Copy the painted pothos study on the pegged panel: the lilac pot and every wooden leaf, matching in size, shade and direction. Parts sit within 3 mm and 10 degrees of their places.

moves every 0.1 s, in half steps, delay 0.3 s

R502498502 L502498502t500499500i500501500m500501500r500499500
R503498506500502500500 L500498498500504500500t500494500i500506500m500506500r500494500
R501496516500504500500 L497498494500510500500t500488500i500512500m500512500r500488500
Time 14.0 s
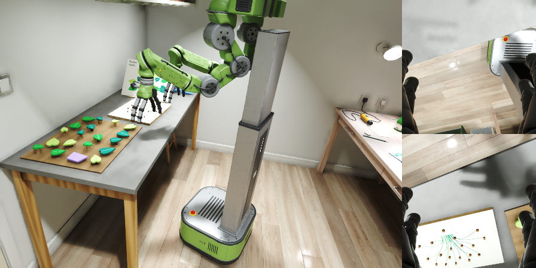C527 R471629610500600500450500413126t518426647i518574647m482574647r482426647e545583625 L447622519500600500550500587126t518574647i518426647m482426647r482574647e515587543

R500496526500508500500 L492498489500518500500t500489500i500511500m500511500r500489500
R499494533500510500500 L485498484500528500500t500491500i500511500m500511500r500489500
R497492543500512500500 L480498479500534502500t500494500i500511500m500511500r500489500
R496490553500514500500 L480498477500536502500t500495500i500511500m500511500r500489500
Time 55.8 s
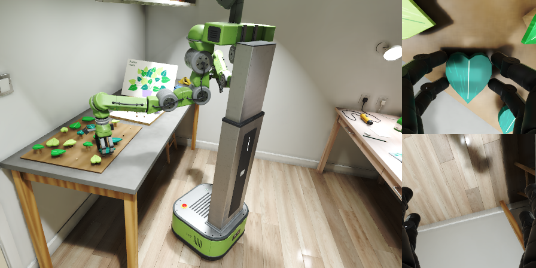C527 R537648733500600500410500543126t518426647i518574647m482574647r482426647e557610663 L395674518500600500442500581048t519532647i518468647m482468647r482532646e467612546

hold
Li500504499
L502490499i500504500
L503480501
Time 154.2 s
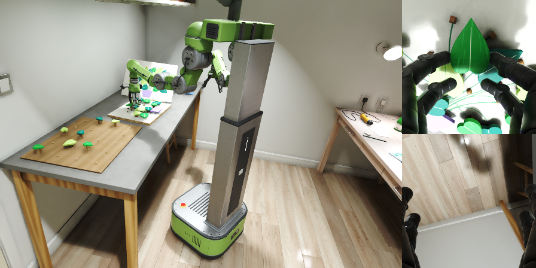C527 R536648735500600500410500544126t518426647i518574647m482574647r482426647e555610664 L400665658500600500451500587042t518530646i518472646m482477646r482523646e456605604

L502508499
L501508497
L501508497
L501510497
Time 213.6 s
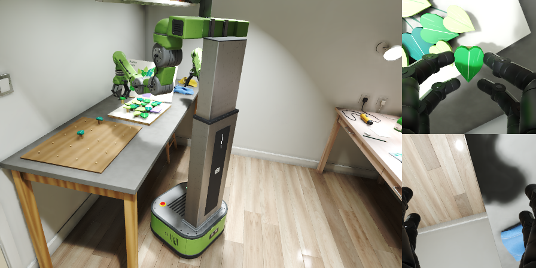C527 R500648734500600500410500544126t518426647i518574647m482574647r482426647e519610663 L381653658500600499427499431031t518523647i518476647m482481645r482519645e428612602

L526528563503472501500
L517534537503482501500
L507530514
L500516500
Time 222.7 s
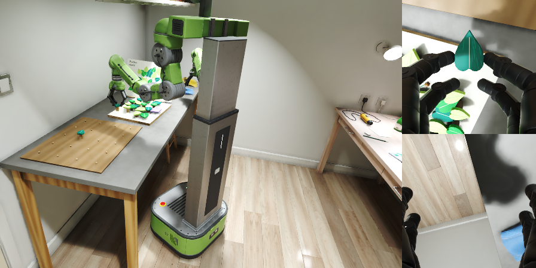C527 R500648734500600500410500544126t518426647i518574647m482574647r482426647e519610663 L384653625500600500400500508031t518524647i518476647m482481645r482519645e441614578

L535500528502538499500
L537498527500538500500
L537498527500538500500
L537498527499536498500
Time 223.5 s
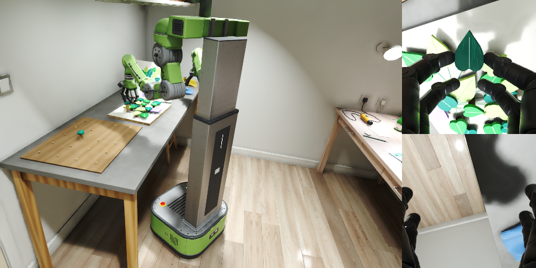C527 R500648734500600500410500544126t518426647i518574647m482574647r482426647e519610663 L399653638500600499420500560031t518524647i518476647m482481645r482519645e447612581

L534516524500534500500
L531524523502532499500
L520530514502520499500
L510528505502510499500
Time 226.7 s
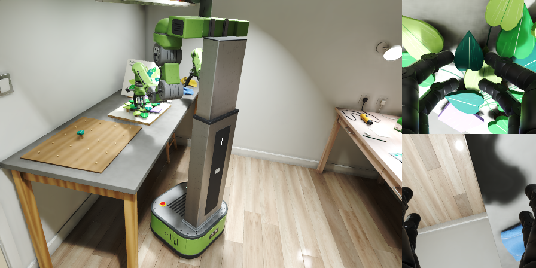C527 R500648734500600500410500544126t518426647i518574647m482574647r482426647e519610663 L410666647498600500452499588036t518526647i518474647m482479645r482521645e450618582

L475478471500488500500r500505501
L456484447500482500500
L440492425500474500500r500502500
L433496415500470500500
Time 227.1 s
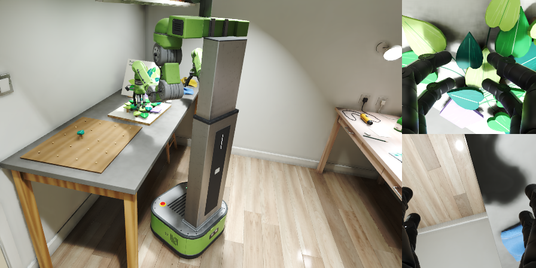C527 R500648734500600500410500544126t518426647i518574647m482574647r482426647e519610663 L409662645498600500450499586041t518529647i518471647m482473646r482527646e450616581

L431500412499470498500r500501500
L433500411498470501500
L435498410498468501500
L436500408498468501500
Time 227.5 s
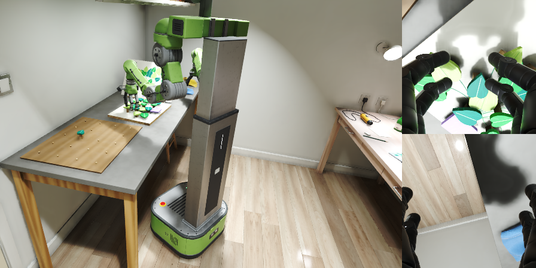C527 R500648734500600500410500544126t518426647i518574647m482574647r482426647e519610663 L396660630499600500434499576044t518530647i518470646m482471646r482529646e448616575

L438500407500468500500
L440500406500468500500
L442498406498470501500
L445500403498470501500
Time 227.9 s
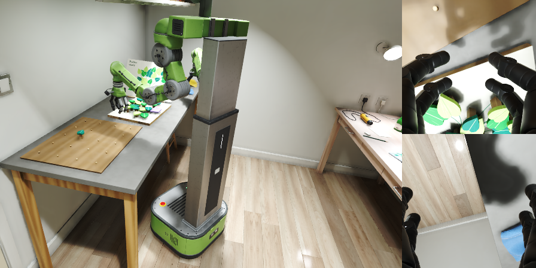C527 R500648734500600500410500544126t518426647i518574647m482574647r482426647e519610663 L382660611500600500419500558044t518530647i518470646m482471646r482530646e445617571

L447498402498468501500
L449498401498468501500
L451498401498468501500
L453500400499470503500
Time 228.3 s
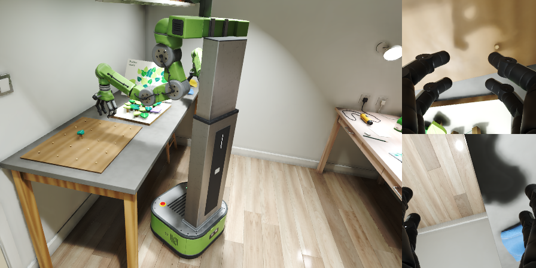C527 R500648734500600500410500544126t518426647i518574647m482574647r482426647e519610663 L370660591500600500408500539044t518530647i518470646m482471646r482530646e440616567

L453500402499470503500
L457502407498472501500
L465506417500474500500t500499500i500502500m500501500r500499500
L476512443500482500500
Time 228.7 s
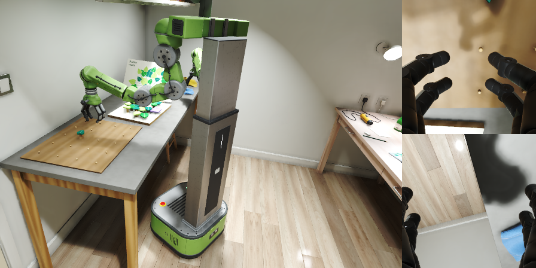C527 R500648733500600500410500544126t518426647i518574647m482574647r482426647e519610663 L360660570500600500401500516044t518530647i518470646m482471646r482530646e433615562

L487514469499490503500
L497510486
hold
L503498501
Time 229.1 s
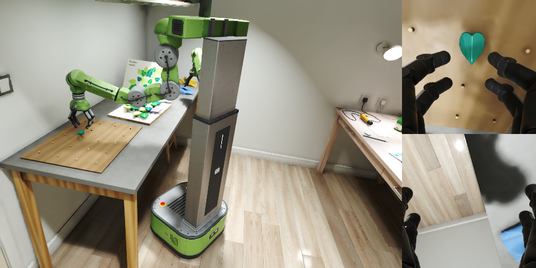C527 R500648733500600500410500544126t518426647i518574647m482574647r482426647e519610663 L353663555501600501400501500042t518529647i518471646m482471646r482529646e428616558

hold
hold
hold
hold
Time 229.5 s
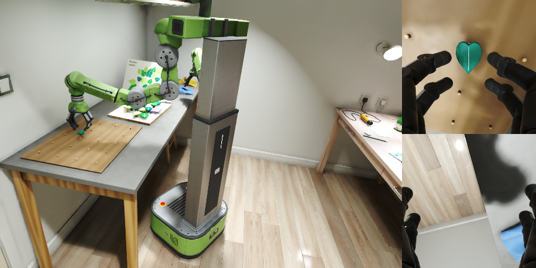C527 R500648733500600500410500544126t518426647i518574647m482574647r482426647e519610663 L352663554500600500400500499041t518529647i518471646m482471646r482529646e428616558

L503500501
hold
hold
hold
L502506499
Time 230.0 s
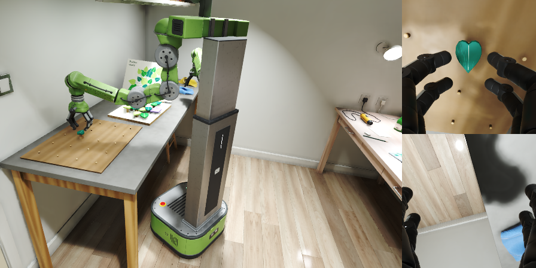C527 R500648733500600500410500544126t518426647i518574647m482574647r482426647e519610663 L352664554500600500400500499041t518529647i518471646m482471646r482529646e428616558

L504512499500498500500
L503518497
L501522497t500496500i500502500m500502500r500498500
L502518499t500494500i500505500m500505500r500495500
L502510499t500494500
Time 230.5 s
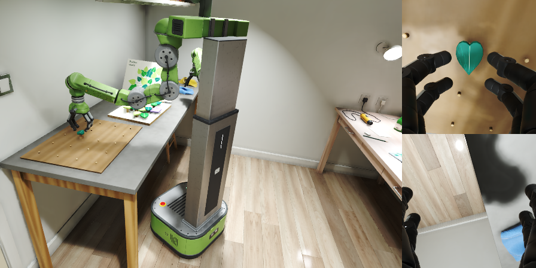C527 R500648733500600500410500544126t518426647i518574647m482574647r482426647e519610663 L353666554500600500400500498041t518529647i518471646m482472646r482529646e428617558

L502504499i500505500m500505500r500496500
Lt500497499i500503499m500502499
Lt500496499i500505499m500503499r500497499
Lt500495498i500506498m500504499r500496499
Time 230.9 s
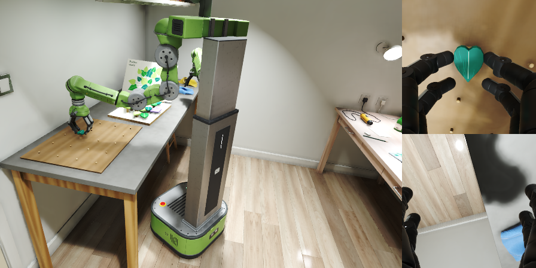C527 R500648733500600500410500544126t518426647i518574647m482574647r482426647e519610663 L353669554500600500400500498032t518523647i518475647m482476646r482524646e429619558

Li500506499
hold
L502492499t500496499
L502480499
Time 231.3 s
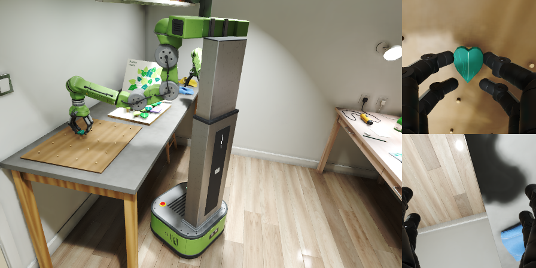C527 R500648733500600500410500544126t518426647i518574647m482574647r482426647e519610663 L353669554500600500400500498031t518522646i518475646m482480645r482520646e429619558

L503456503
L508438512
L519434538500498500500
L530442564499496498500
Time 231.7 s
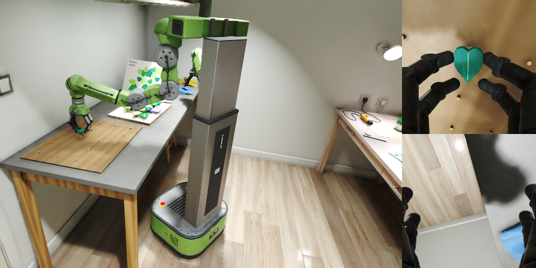C527 R500648733500600500410500544126t518426647i518574647m482574647r482426647e519610663 L353665554500600500400500498031t518522647i518475647m482481645r482520645e429617558

L540464586499496498500
L545486599501496497500
L549496604501494497500e533496527
L549498604502494499500
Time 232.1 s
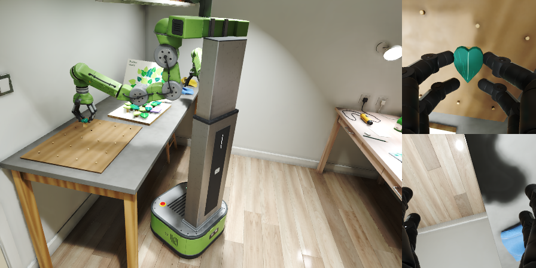C527 R500648733500600500410500544126t518426647i518574647m482574647r482426647e519610663 L358653566499600499400499496031t518522647i518475647m482481645r482520645e432613562

L549500604502494499500
L549502604502494499500
L546500603502494499500
L546500603502496499500
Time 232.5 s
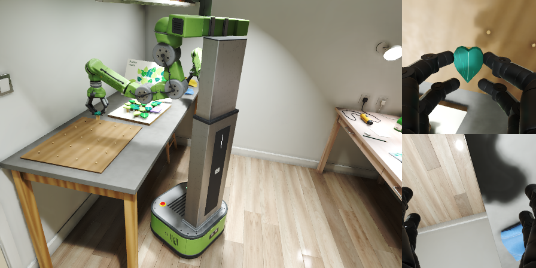C527 R500648734500600500410500544126t518426647i518574647m482574647r482426647e519610663 L368653589499600500400499492031t518522647i518475647m482481645r482520645e439613568

L547500605501496497500
L548500602501494497500
L548498602502494499500
L548498602502494499500
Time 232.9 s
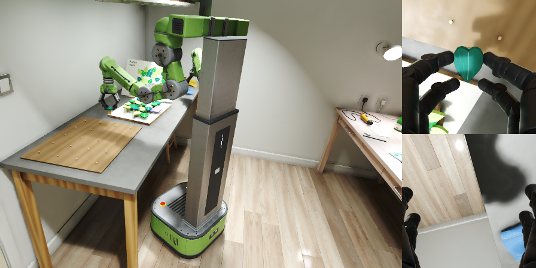C527 R500648734500600500410500544126t518426647i518574647m482574647r482426647e519610663 L378653611500600499401500488031t518522647i518475647m482481645r482520645e441615574

L548498602502494499500
L548498602502494499500
L548500602
L546498603503496501500
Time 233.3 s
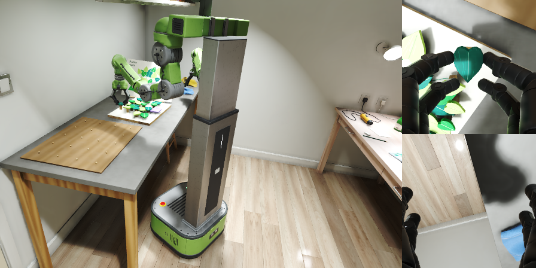C527 R500648734500600500410500544126t518426647i518574647m482574647r482426647e519610663 L388653633500600499401500484031t518522647i518475647m482481645r482520645e440615583

L545498601503494501500
L545498601502494499500
L548498602502494499500
L545498601503494501500
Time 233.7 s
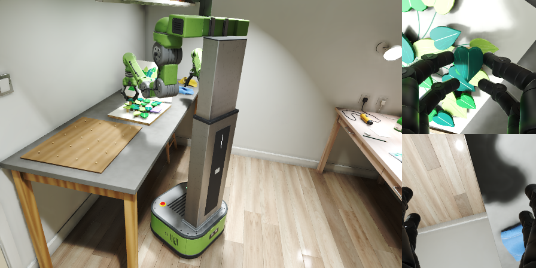C527 R500648734500600500410500544126t518426647i518574647m482574647r482426647e519610663 L397653655500600499402499480031t518522647i518475647m482481645r482520645e439615596

L543506593504496501500
L536514581504496499500
L525520553
L510522524
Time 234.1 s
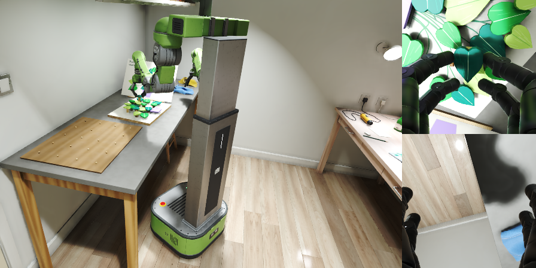C527 R500648734500600500410500544126t518426647i518574647m482574647r482426647e519610663 L407654677500600499403499476031t518522647i518475647m482481645r482520645e439612611

L504516505
hold
hold
hold
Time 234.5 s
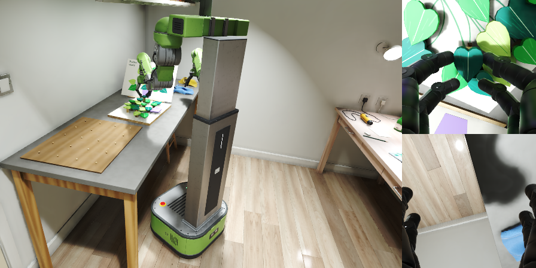C527 R500648734500600500410500544126t518426647i518574647m482574647r482426647e519610663 L411658685500600499403500475031t518522647i518475647m482481645r482520645e440612616

hold
hold
L497498497
L496498495
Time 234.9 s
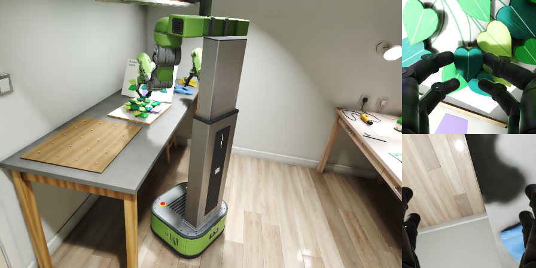C527 R500648734500600500410500544126t518426647i518574647m482574647r482426647e519610663 L411658685500600500403500475031t518522647i518475647m482481645r482520645e440612615

hold
L501498496
hold
hold
